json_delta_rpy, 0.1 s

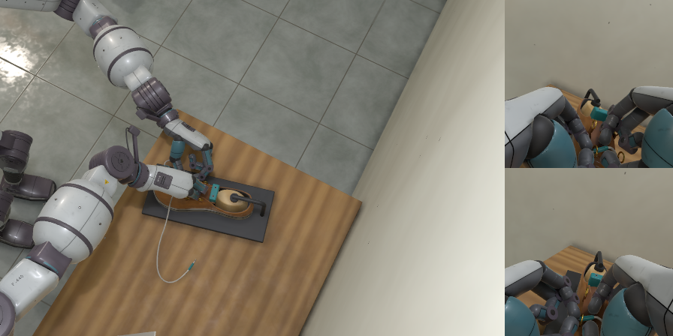R 750 -35 80, 24 22 -95, 96 -21 19, 3, tips 24 42 133, 27 75 135, 9 55 89. L 756 -14 68, 19 -85 -49, -98 -12 -16, 0, tips 24 -47 132, 28 -65 135, 9 -54 83. Base. Camera 935 -517 1613, -2 35 -94, 98 19 5

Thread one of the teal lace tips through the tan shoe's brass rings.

{"right": {"grip": 0.03, "middle": {"middle_x": -0.5, "middle_y": 0.8, "middle_z": 1.2}}, "left": {"thumb": {"thumb_x": 0.5, "thumb_y": -1.1, "thumb_z": -0.4}, "index": {"index_x": 0.8, "index_y": 1.3, "index_z": -0.6}}}
